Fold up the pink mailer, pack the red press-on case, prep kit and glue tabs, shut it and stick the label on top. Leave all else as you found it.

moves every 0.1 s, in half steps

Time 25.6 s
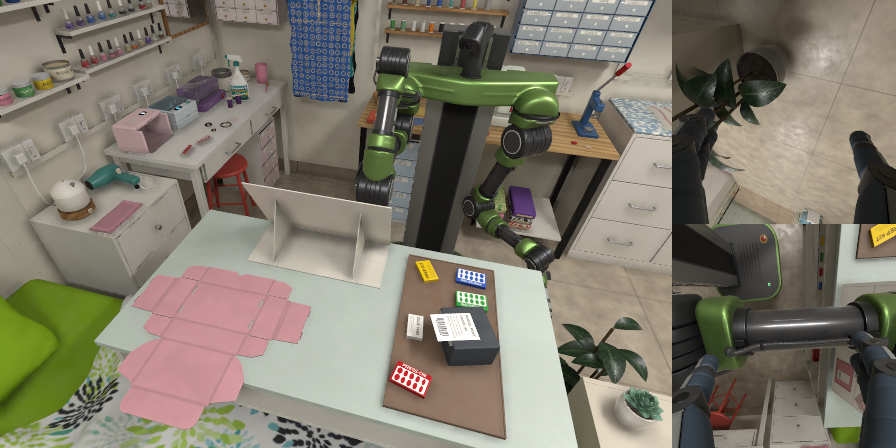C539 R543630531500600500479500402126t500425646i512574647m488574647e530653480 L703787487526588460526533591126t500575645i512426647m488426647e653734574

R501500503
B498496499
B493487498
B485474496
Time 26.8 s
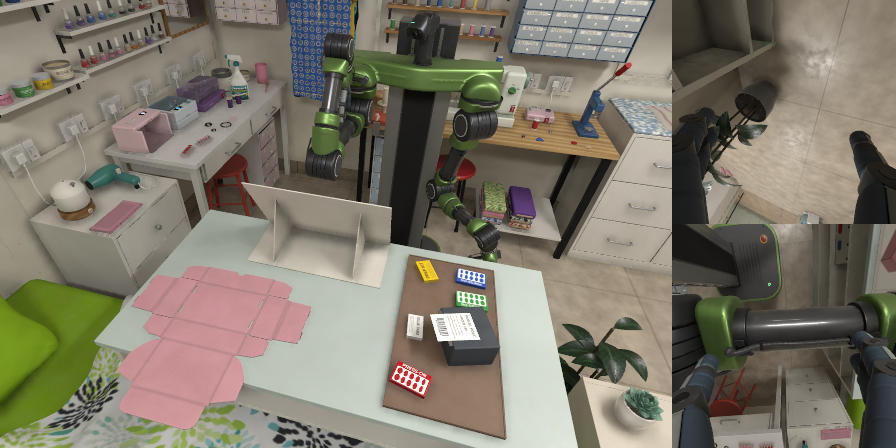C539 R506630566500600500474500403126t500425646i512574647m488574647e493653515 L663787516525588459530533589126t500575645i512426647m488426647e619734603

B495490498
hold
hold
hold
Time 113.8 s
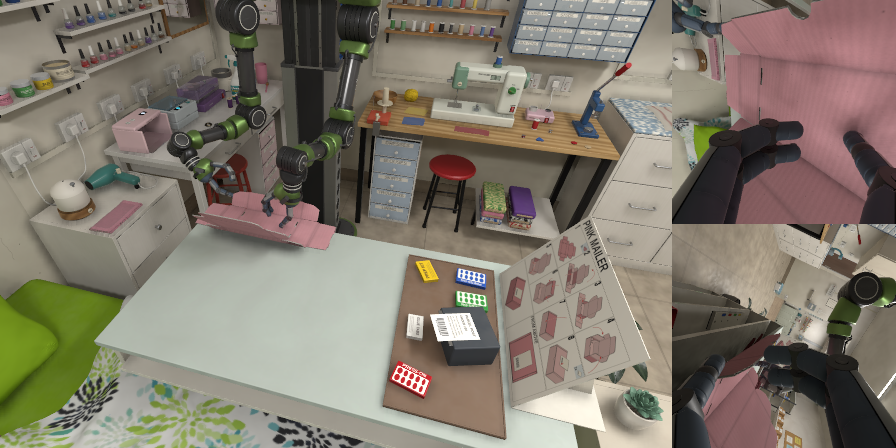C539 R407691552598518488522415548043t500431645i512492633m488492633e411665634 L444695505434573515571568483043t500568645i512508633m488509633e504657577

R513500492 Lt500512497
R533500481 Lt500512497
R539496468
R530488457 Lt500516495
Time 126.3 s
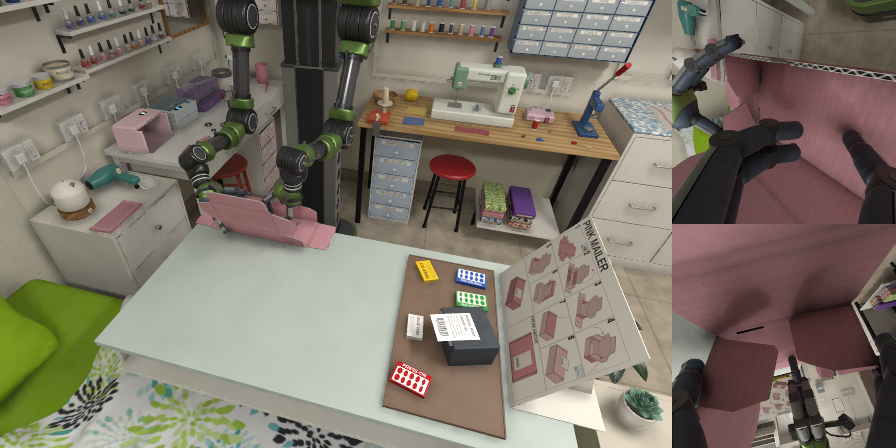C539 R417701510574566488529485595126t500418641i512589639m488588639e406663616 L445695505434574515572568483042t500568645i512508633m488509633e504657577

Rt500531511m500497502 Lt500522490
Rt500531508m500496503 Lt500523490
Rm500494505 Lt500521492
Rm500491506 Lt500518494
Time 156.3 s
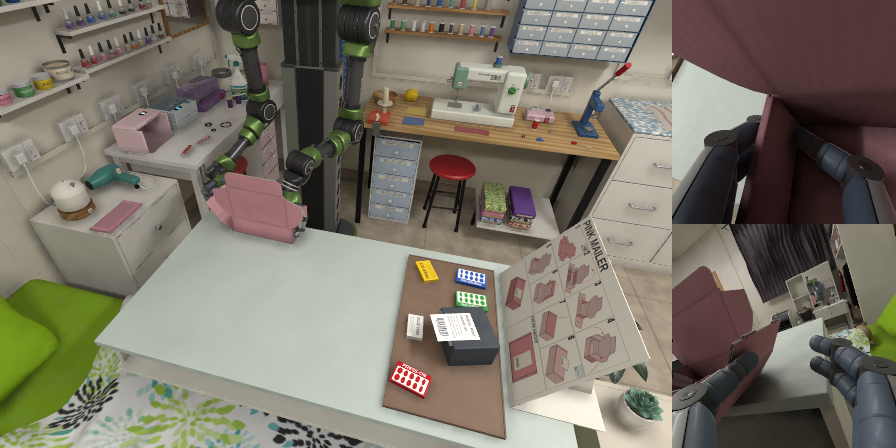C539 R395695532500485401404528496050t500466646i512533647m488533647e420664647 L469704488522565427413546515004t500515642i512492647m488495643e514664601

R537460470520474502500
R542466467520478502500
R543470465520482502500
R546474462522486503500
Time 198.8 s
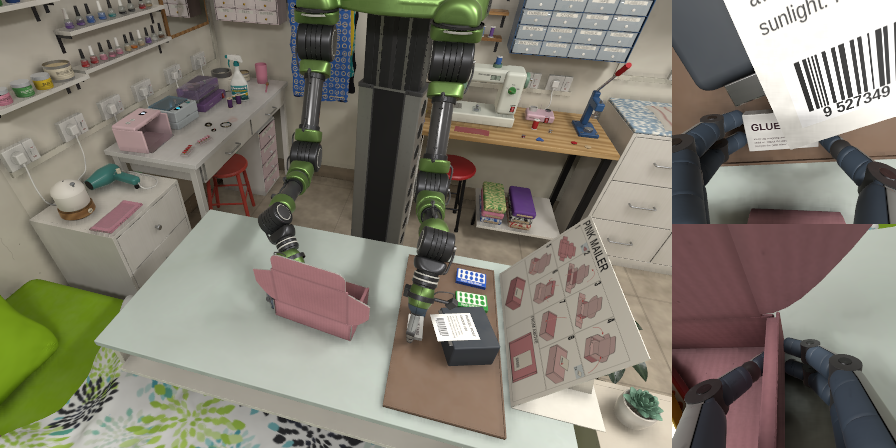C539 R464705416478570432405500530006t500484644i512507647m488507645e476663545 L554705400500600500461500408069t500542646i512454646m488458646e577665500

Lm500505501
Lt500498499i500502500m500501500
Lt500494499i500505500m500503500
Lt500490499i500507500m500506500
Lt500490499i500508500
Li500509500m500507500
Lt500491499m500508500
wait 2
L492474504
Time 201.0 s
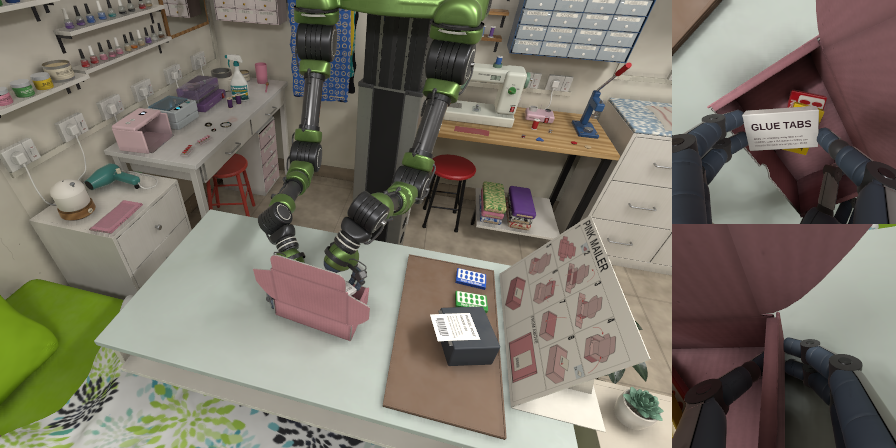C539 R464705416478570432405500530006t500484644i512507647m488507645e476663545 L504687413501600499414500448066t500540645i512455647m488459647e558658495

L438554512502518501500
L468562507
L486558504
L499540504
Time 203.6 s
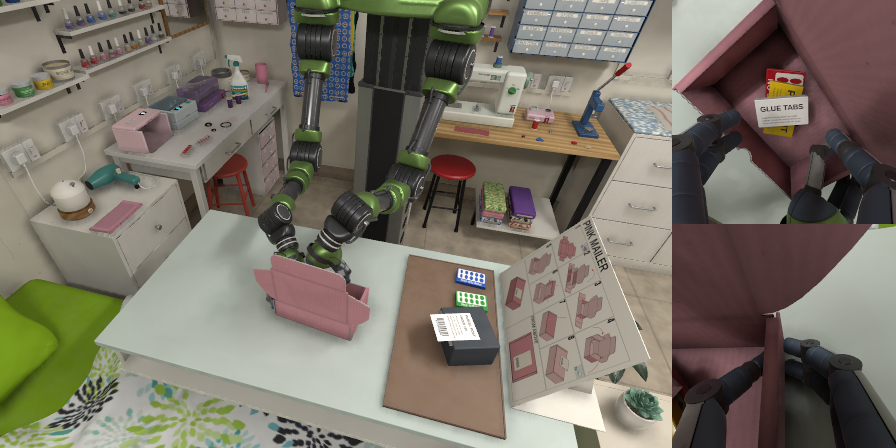C539 R464705416479570432405500530006t500484644i512507647m488507645e476663545 L496686415500600500411500455083t500551646i512450647m488451647e554656494

L499488502
hold
hold
hold
Rt500513495i500489495m500495498 L522494490477518507500t500492500i500508500m500508500
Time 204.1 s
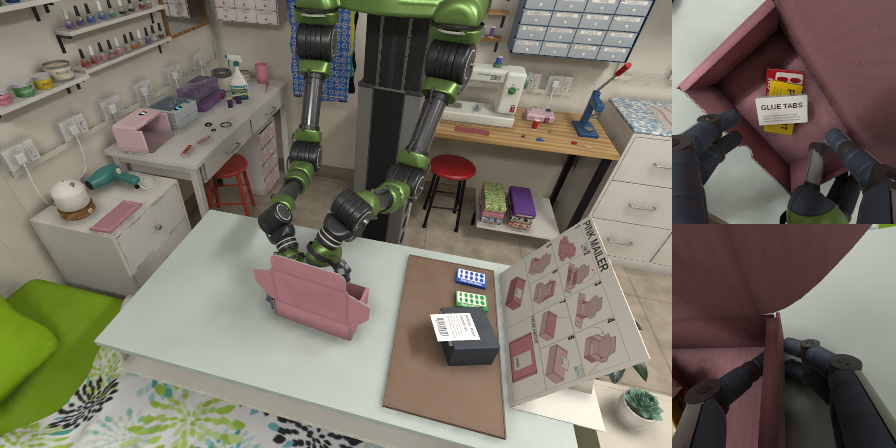C539 R464705416479570432405500530006t500484644i512507647m488507645e476663545 L495685415500600500411500455083t500551646i512450647m488451647e554655493

Rt500521489i500482491m500488494 L545488479454538513500t500488500i500512500m500512500
Rt500526486i500478489m500484492 L567486469435554519500t500488500i500512500m500512500
R503502503502500501500i500477488 L574484465426560521500t500489500i500511500m500511500
R504502501505504510500t500524487 L575484463424562522500t500492499i500506499m500506499
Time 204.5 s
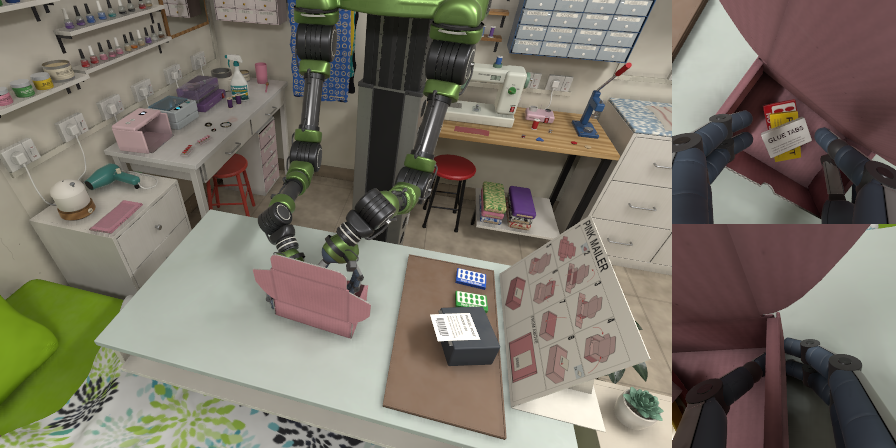C539 R464705416478570432405500530003t500486643i512506647m488506645e476663545 L504683409487595470403482484058t500538646i512463647m488463647e564663502

R506502500511506518500 L573484460423562524500t500497500i500503500m500503500
R509500499515510526500m500484492 L572484458423562524500t500493499i500505499m500505499
R509500499516510528500 L570486457423562524500t500484496i500513498m500513498
R509500499516510530500 L565488455426562522500t500496500i500503500m500503500
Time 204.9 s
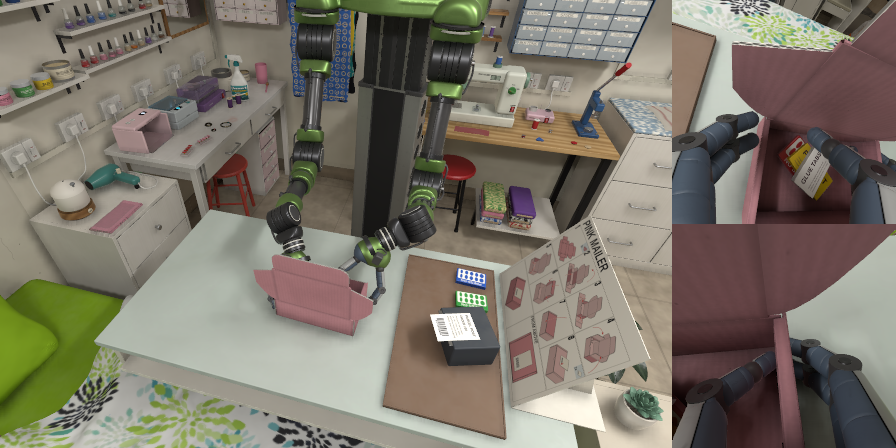C539 R465705416466571438407486535003t500487642i512507647m488506645e478662542 L516680402459571442409472531041t500528644i512470646m488470646e576669509

R509500499516510530500t500522488i500476487m500483491 L554488454430562522500t500505501i500498501m500497501
R509500499516510530500 L540488454433562521500
R509502499516510530500t500520490i500474486 L528488452435562519500i500494501
R507500498514510530500 L517490453440560519500i500497500
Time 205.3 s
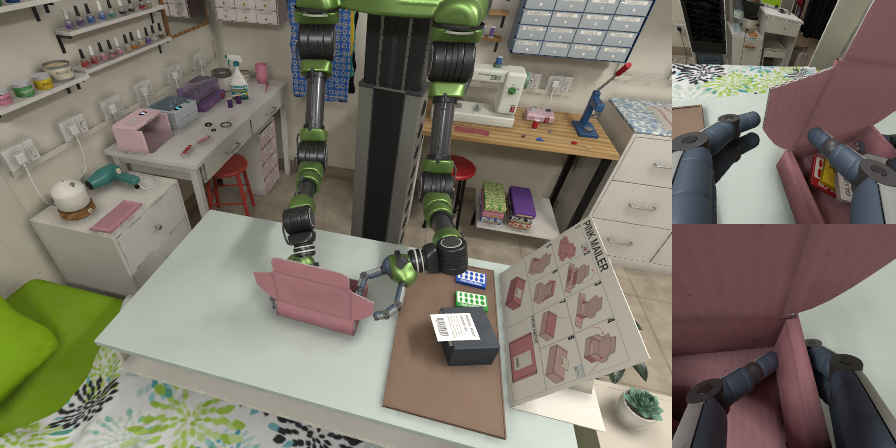C539 R466705415450569447414467538002t500488641i512509648m488507645e482660538 L523679394430539441431483570047t500533645i512468647m488468647e581665500

R506500500514510528500 L508490454444558518500i500499500
R504500499510508520500t500519491i500472485m500482491 L503490470458544514500
R502500501 L500492485477526507500
L498496499491510501500
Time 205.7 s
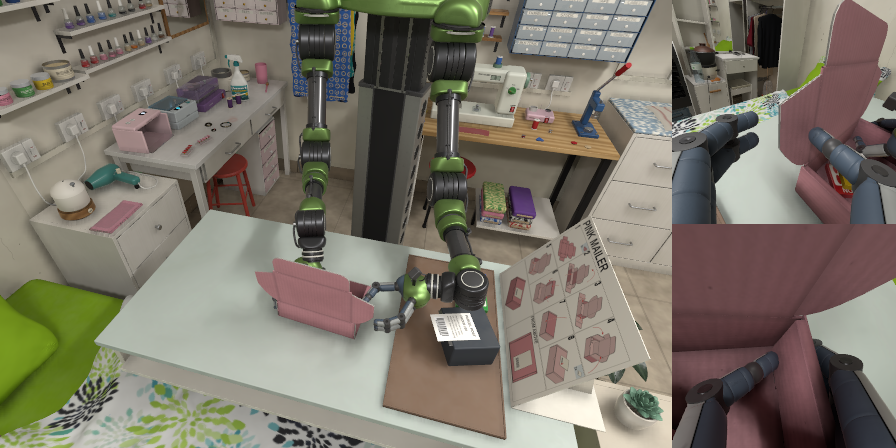C539 R467705415441565453420455539003t500488641i512509648m488506645e485658535 L524677387412518455454499589049t500533645i512467647m488468647e583653483

R497500503503502505500i500471483m500483491
hold
hold
hold
hold
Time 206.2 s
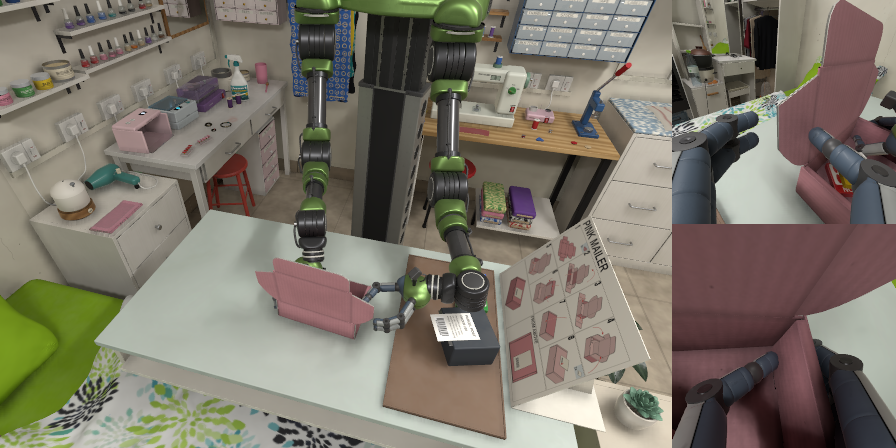C539 R467705415441565453420455539003t500488641i512509648m488506645e485658535 L524677387412518456455500589049t500533645i512467647m488468647e583653482

L497500503
hold
Rt500519492i500470482
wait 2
L481498513500498500500
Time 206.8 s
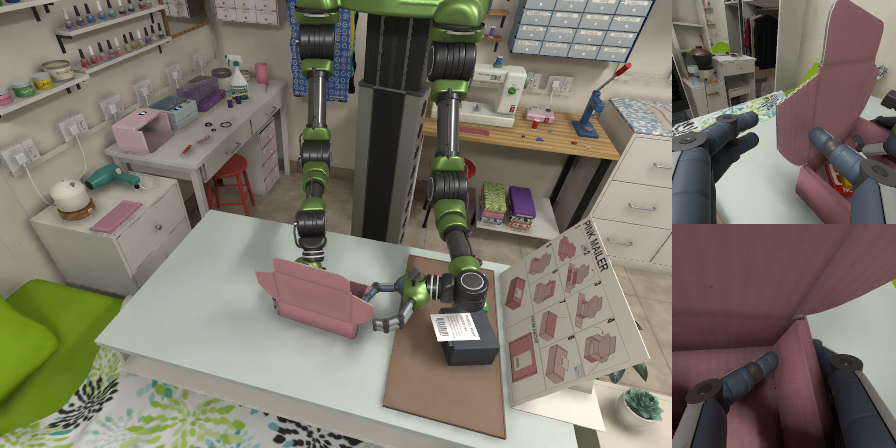C539 R467705415440565453420455539003t500487641i512509648m488506645e485658535 L524677388412518456455500589049t500533645i512467647m488468647e583653482

L464498522500492500500
L456498526500476500500
L461498523498460499500
L474496523497446501500
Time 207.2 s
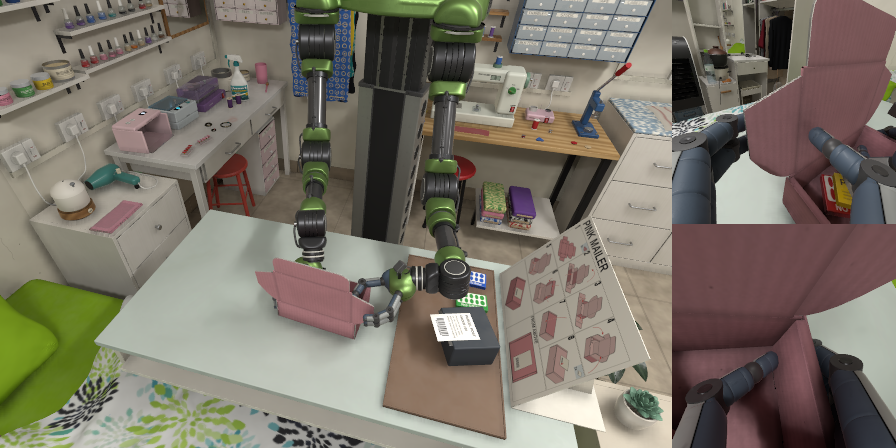C539 R467705415440565453420455539003t500487641i512509648m488506645e485658535 L517677391420518443442500582049t500533645i512467647m488468647e580660492

L484496522499438502500
Rt500518492i500469481 L493496527499434502500
L496496532499434502500
L497498537500434500500
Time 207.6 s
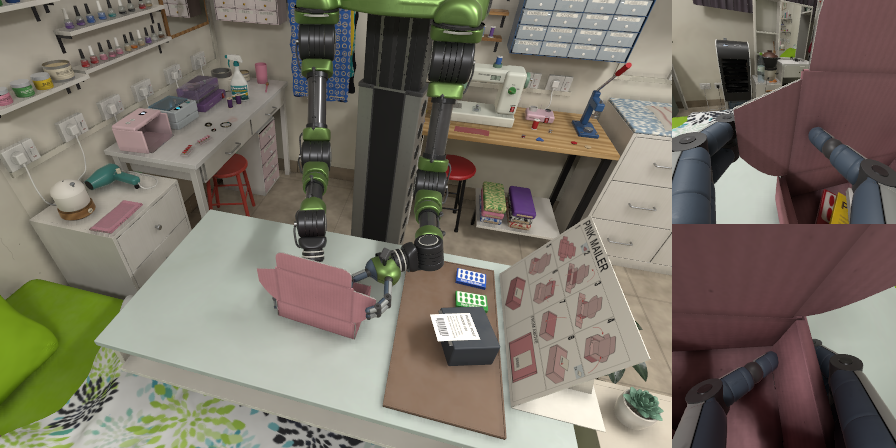C539 R467705415440565453420455539003t500487641i512509648m488506645e485658535 L516677394447518417416500554050t500533645i512467647m488466647e579670513

L494500538500436500500
L491504541499446502500i500501500
L487504546499462504500m500502499
L482506551501492509500
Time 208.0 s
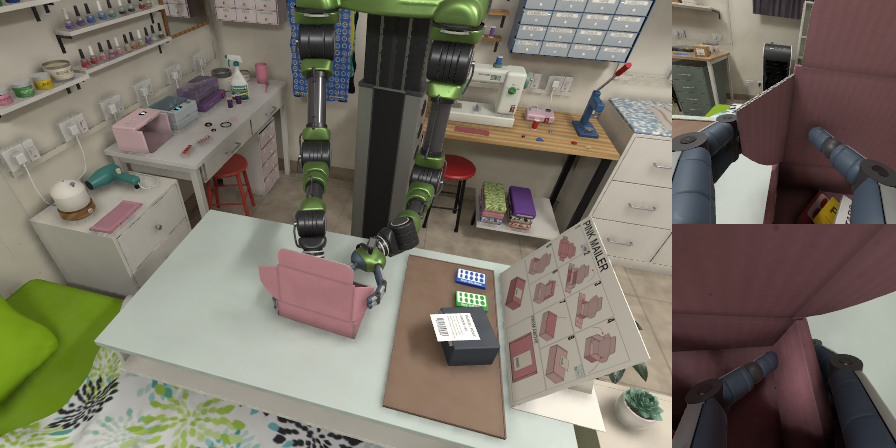C539 R467705415440565453420455539003t500487641i512509648m488505645e485658535 L516677401473518405404499527049t500533645i512468647m488466647e579674528

Rt500517493 L477506552505520512500m500503499
L473502546508540521500
L469498538509548532500
L463492524510548541500
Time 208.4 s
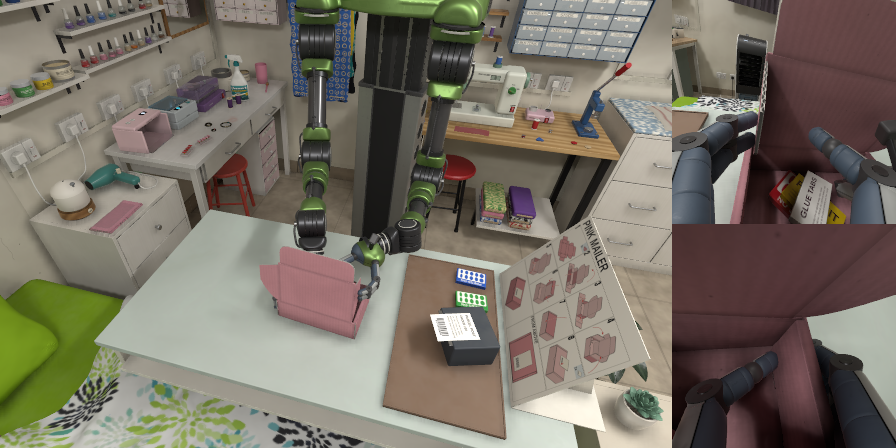C539 R467705415440565453420455539003t500487641i512509648m488505645e485657535 L510678408451517414413484547050t500533645i512467647m488465647e580674530

Ri500468480 L458488508509544545500m500505500
L454488487509536543500
L452490472512528535500
L456494461509516524500m500505499
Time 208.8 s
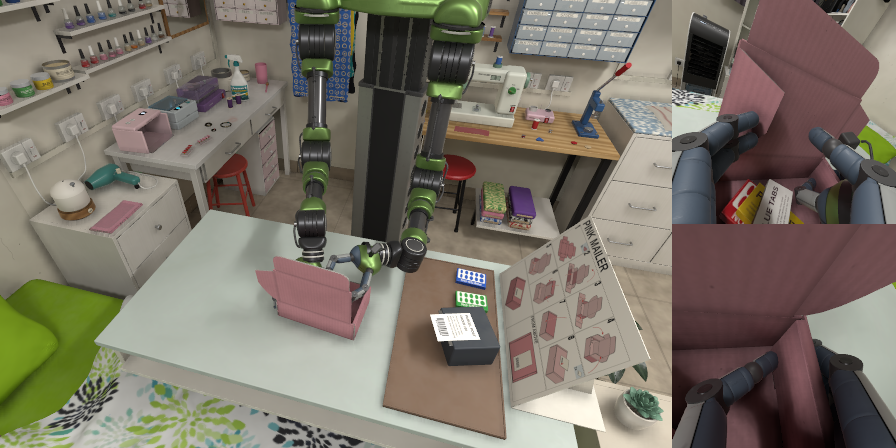C539 R467705415440565453420455540003t500487641i512509648m488505645e485657535 L502676406432508427431462561049t500533645i512468647m488468647e578672520

L461496458m500505499
L474498469
Rt500517494i500467479 L489498488m500499500
L513498519m500497501
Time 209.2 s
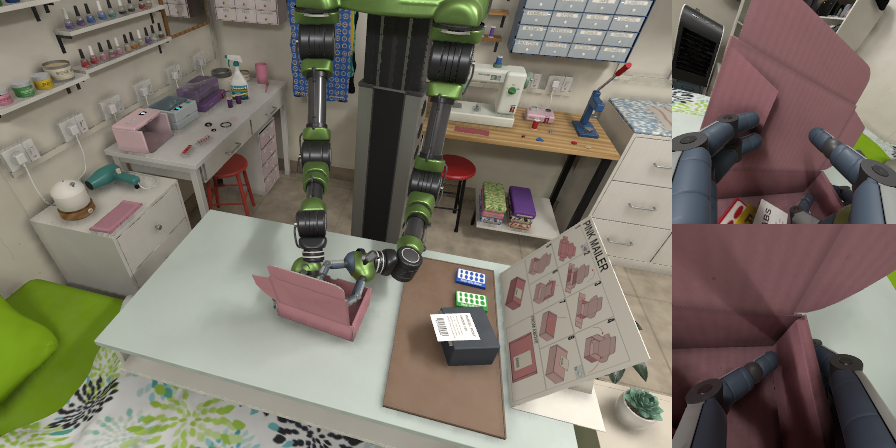C539 R467705415440565454420455540003t500487642i512509648m488505645e485657534 L499676401430506429433459562047t500533645i512468646m488471646e575669512

L533498542497498495500
L547502549493488481500i500499500
L550504541488476467500m500498500
L547506525486468458500m500498500
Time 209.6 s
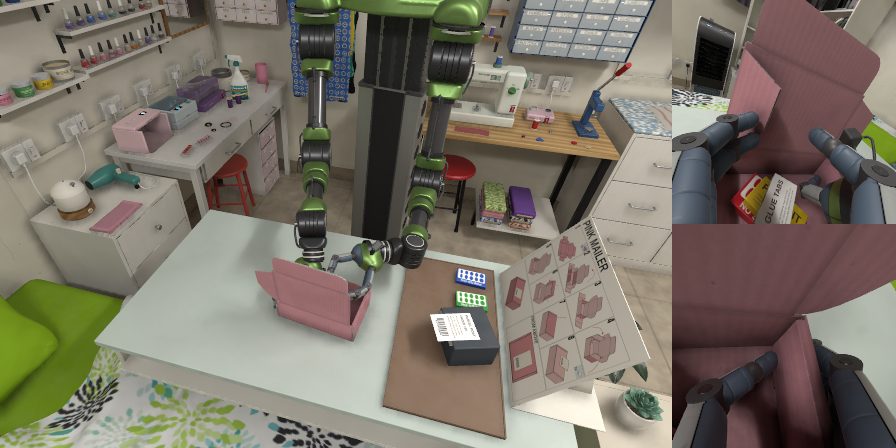C539 R467705415440565454420455540003t500487642i512509648m488505645e485657535 L506677408438511423424471557048t500533645i512467647m488468647e579673523

L543508511487464456500m500498500
L544512501486468458500
L544518499488478458500
L542526501513492460500m500501500
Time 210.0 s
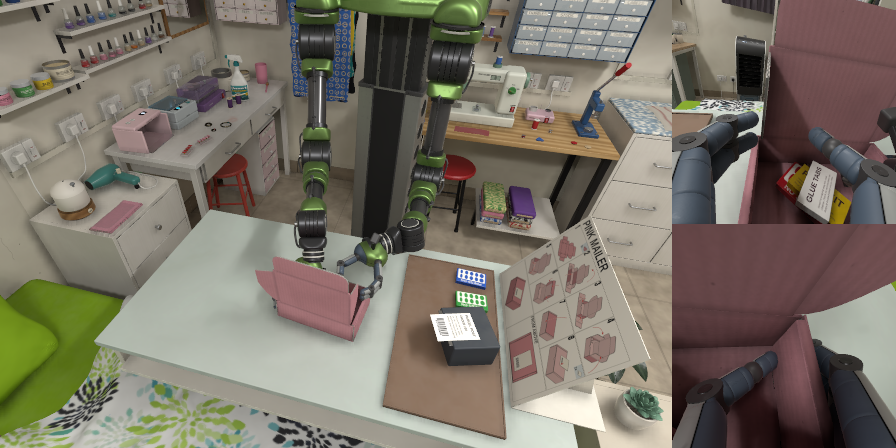C539 R467705415440565454420455540003t500487642i512509648m488505645e485657534 L514680409455519413411496545049t500533645i512467646m488467647e581674532

Rt500516494i500467478 L537534503542498461500
L534542507570500459500
L533546508580498458500
L525534508560498469500
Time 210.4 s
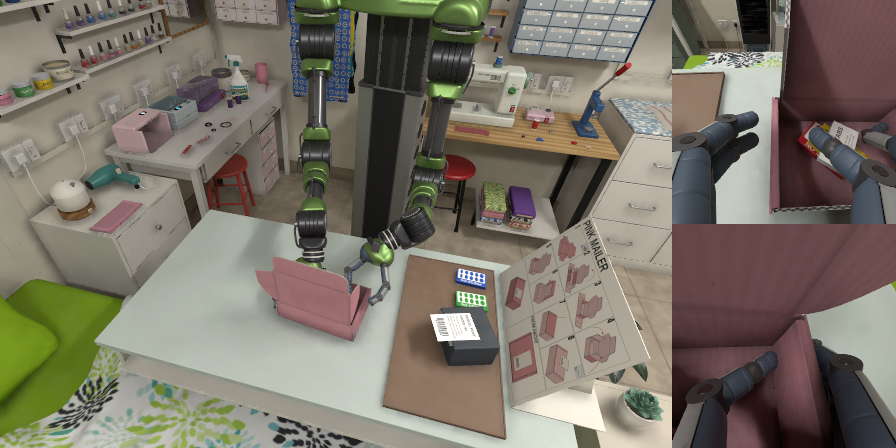C539 R467705415440565454420455540003t500487642i512509648m488505645e485657534 L520688410464559428410500544049t500533645i512467646m488468647e579673525

L515518505533498483500
hold
Rt500516495i500466477
hold
hold
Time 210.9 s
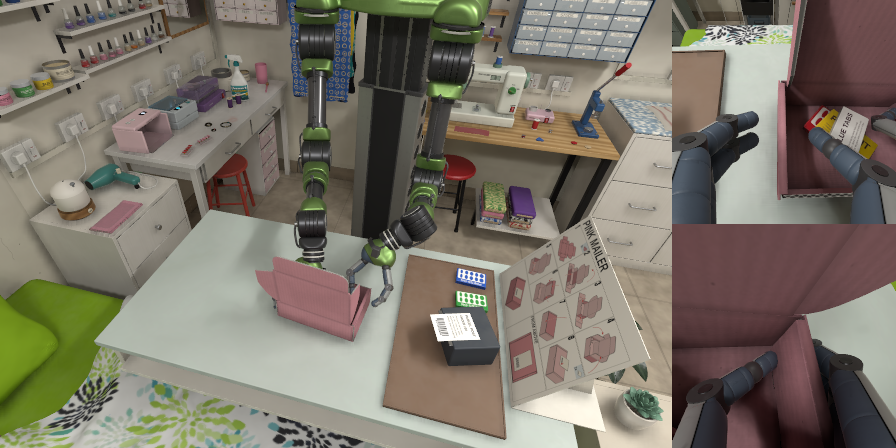C539 R467705415440565454420455540003t500487642i512509648m488505645e485657535 L521689410468567433410500544049t500533645i512467646m488468647e578672521

L492516487503500499500t500495500i500505500m500505500
L488532471503502499500
L485542462503504499500t500495500i500505500m500505500
L486542464503504499500t500495500i500505500m500505500
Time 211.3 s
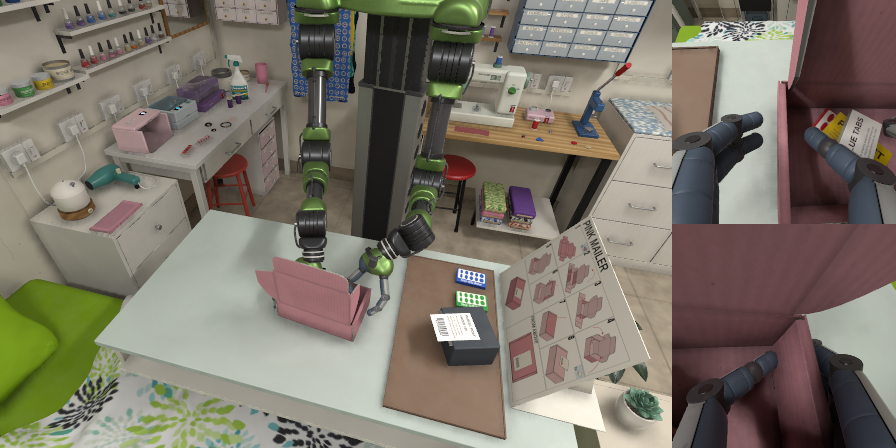C539 R467705415440565454420455540003t500487642i512509648m488505645e485657535 L520695405467568434411500545039t500528645i512472647m488473647e577671517

L490536472t500495500i500505500m500505500
L492532481t500495500i500505500m500505500
L495526490500498500500t500495500i500505500m500505500
Rt500515495i500465476 L495524494t500495500i500505500m500505500
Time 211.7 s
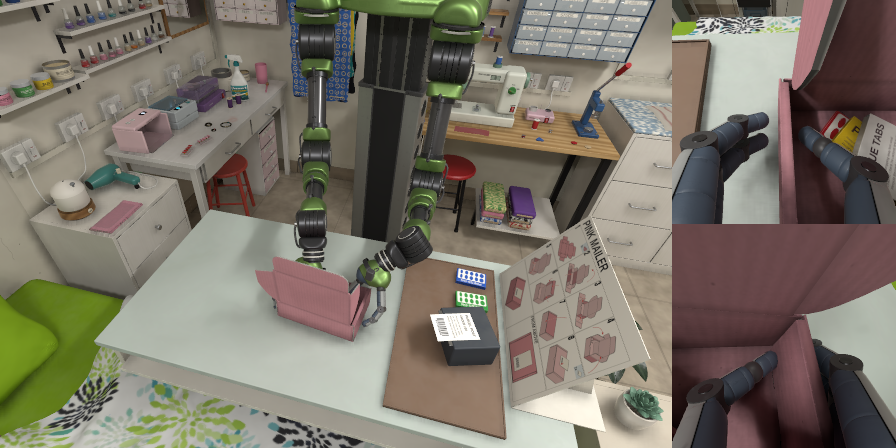C539 R467705415440565454420455540003t500487642i512509648m488505645e485657535 L518701402467569435411500545027t500522645i512478646m488478647e576670513

L495522494t500495500i500505500m500505500
L495520494500498500500t500495500i500505500m500505500
L497514497t500495500i500505500m500505500
Lt500495500i500505500m500505500
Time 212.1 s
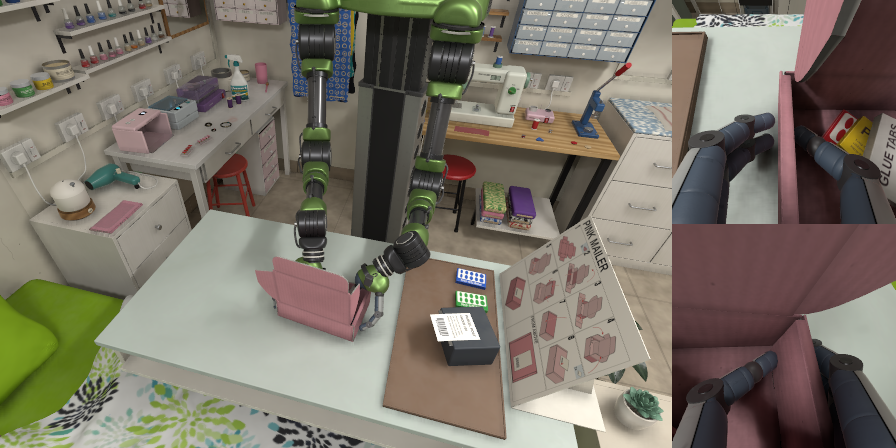C539 R467705415440565454420455540003t500487642i512509648m488505645e485657535 L518704401468569435410500544016t500516645i512483647m488484647e576670513

Lt500495500i500505500m500505500
Lt500495500i500505500m500505500
Lt500495500i500505500m500505500
Lt500499500i500501500m500505500
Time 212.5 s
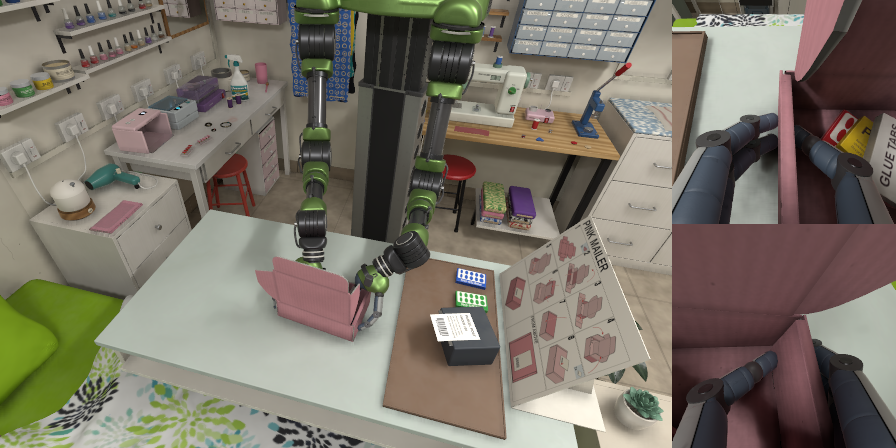C539 R467705415440565454420455540003t500487642i512509648m488505645e485657535 L518704401468569435410500544007t500512646i512487647m488488647e576670513

Lt500494497i500505498m500505498
Ri500465475 Lt500484492i500513494m500512494
Rt500509498i500477488m500490495 Lt500475485i500521490m500520489
R499500504t500502499i500496498m500498499 Lt500474484i500522489m500521489
R499498504t500499500i500501500m500501500 Lm500521489
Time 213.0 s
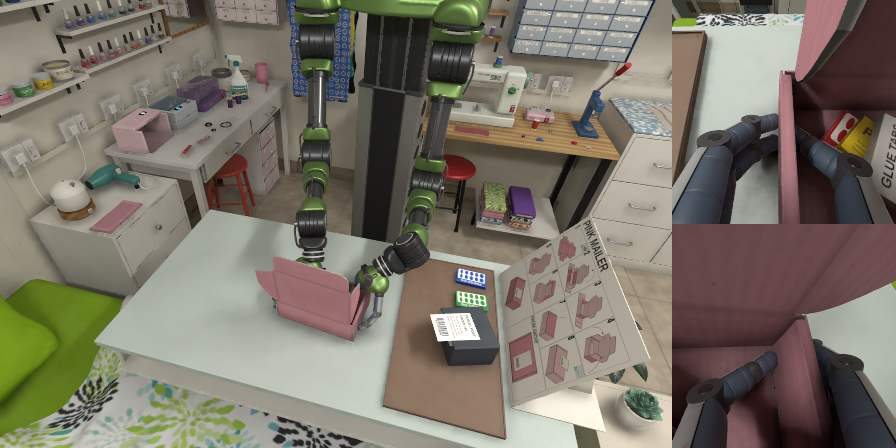C539 R467705415440565454420455540005t500486642i512510649m488506646e485657535 L518704401468569435410500544003t500510644i512489646m488490646e576670512

Rt500497500i500502500m500502500
R499488504498498499500t500496500i500503499m500503499
R502470507492494487500t500493501i500507499m500509500
R505450510485490476500t500481502i500519497m500523500
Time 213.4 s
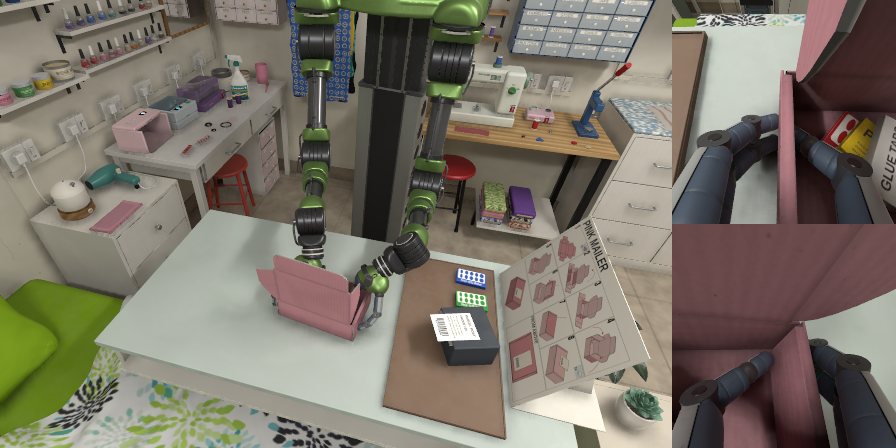C539 R467702416443566451418458539016t500480643i512516648m488512646e485658536 L518704401468569435410500544003t500510644i512489646m488490646e576670513

R507440517483486469500t500478503i500522498m500523501
R506440521481484467500t500486502i500515499 L499498502499498497500
R501442523482484465500t500497501 L497500503496494486500
R493446523479480466500t500503500i500501500 L495500503495492477500
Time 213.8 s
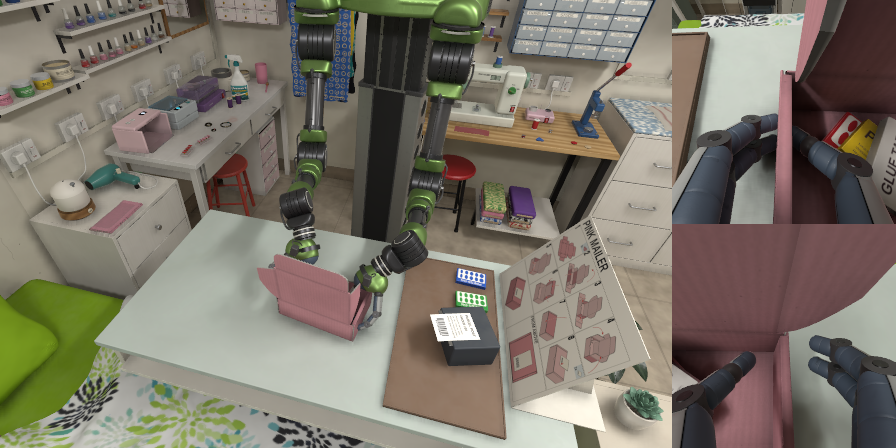C539 R469693418462570440408480534051t500464645i512533646m488532646e481663543 L518704401472569433409504542003t500509644i512489646m488490646e575670513

R479452521471470472500 L494500505493490470500
R463460518461458477500 L494500505493488468500
R448466511451450482500 L494502505491488468500t500476487i500523489
R441466500444444486500 L494502505491488468500
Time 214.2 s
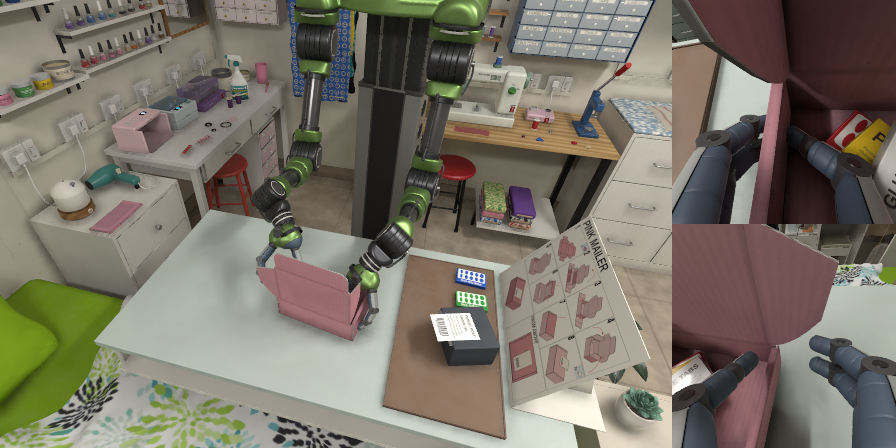C539 R463686420488557419401498513049t500466645i512533646m488532646e475666550 L517705401490569429409523535003t500508643i512487647m488490646e573670514

R444466493443440488500 L495504503492488466500
R449462482442438490500 L495504503494488467500
R457460476444438493500 L495506503494488467500t500479488i500526487m500522488
R466462476449444494500 L497506503495488471500
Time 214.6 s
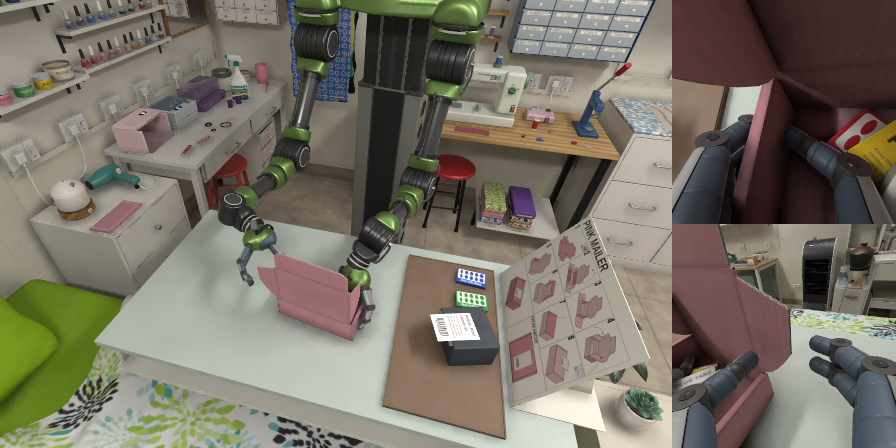C539 R455680417523528407403502476049t500466645i512533646m488532646e464661545 L517705401508566426413541527003t500507642i512485647m488489647e569669513

R480470485466462495500 L499504502496492480500t500480490i500528486m500523488
L501504503
hold
hold
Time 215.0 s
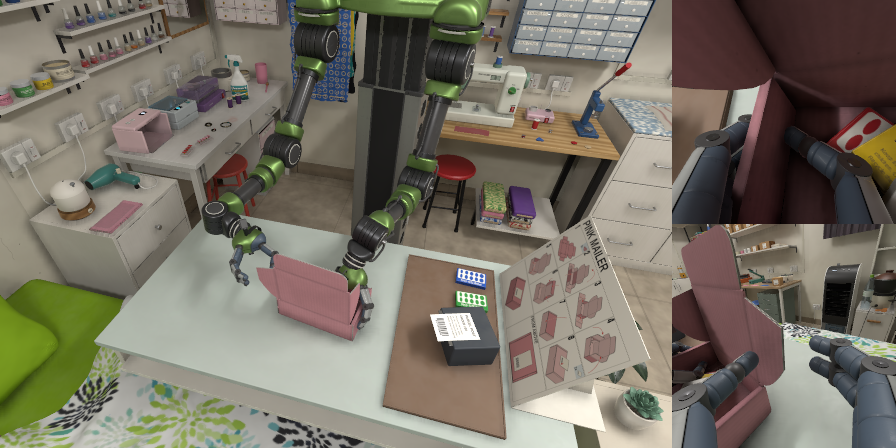C539 R454677415535517408407500464049t500466645i512533646m488532646e457654537 L516705401512566426414545526003t500508643i512485648m488490647e567669513

hold
R523500495499504502500
R542500488499506502500 Lt500480490i500529485
R553500485499514502500
